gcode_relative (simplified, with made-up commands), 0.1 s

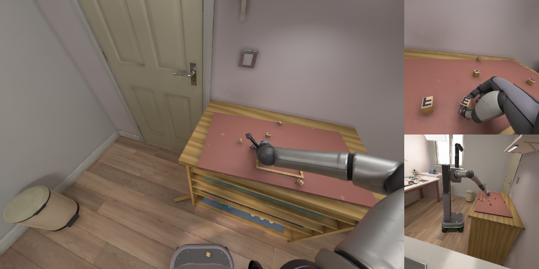R 545 -254 889, 49 29 -82, 50 -86 0, 9, tips 13 23 105, 13 53 106, 6 37 61, -8 34 54. Base. Head 0 48. Camera 129 -2 1434, 67 0 -74, 0 -100 0

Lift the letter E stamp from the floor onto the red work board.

G91 G1 X0.0 Y0.0 Z0.0 A0.0 B0.0 C0.0 S5.4
